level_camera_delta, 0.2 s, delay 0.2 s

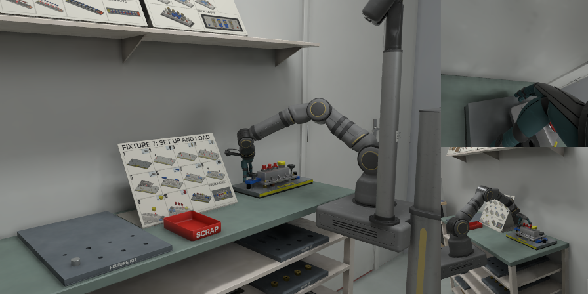R 109 406 1704, 0 100 0, 23 0 97, 81, tips 12 -10 103, 18 89 104, 3 90 105. Base. Camera 463, 0 16 99, 100 1 0

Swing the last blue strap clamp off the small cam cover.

R507500482500487500500t500500500i500500500m500500500 B500500500
